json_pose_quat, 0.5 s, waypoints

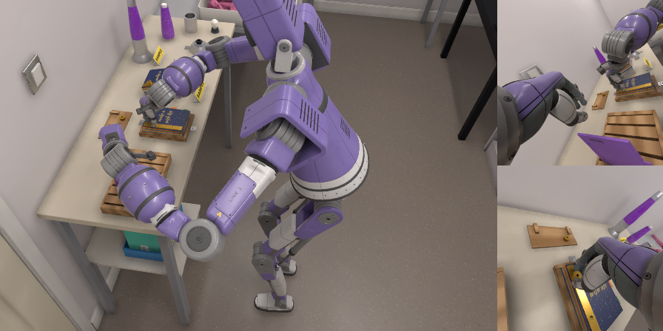R 520 -126 911, 0 1 -100, 68 -73 0, 15, tips 15 30 124, 24 60 125, 6 61 124, -10 42 56. L 518 128 1056, 24 -39 -89, -47 75 -46, 13, tips 15 -33 124, 24 -61 125, 7 -61 125, -10 -40 66. Base. Camera 27 939 2012, 8 -64 -77, -99 -15 2
{"right": {"position": [0.520, -0.126, 0.911], "rotation": [0.002, -0.931, -0.365, -0.003], "gripper": 0.015, "thumb": [0.015, 0.030, 0.124], "index": [0.024, 0.060, 0.125], "middle": [0.006, 0.061, 0.124], "ring": [-0.010, 0.042, 0.056]}, "left": {"position": [0.518, 0.128, 1.056], "rotation": [0.065, -0.269, 0.934, -0.226], "gripper": 0.013, "thumb": [0.015, -0.033, 0.124], "index": [0.024, -0.061, 0.125], "middle": [0.007, -0.061, 0.125], "ring": [-0.010, -0.040, 0.066]}, "base": [0.000, 0.000, 0.000]}

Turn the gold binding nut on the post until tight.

{"right": {"position": [0.520, -0.126, 0.910], "rotation": [-0.001, -0.716, -0.698, -0.001], "gripper": 0.021, "thumb": [0.015, 0.028, 0.124], "index": [0.024, 0.064, 0.125], "middle": [0.006, 0.065, 0.124]}, "left": {"middle": [0.006, -0.060, 0.125]}}
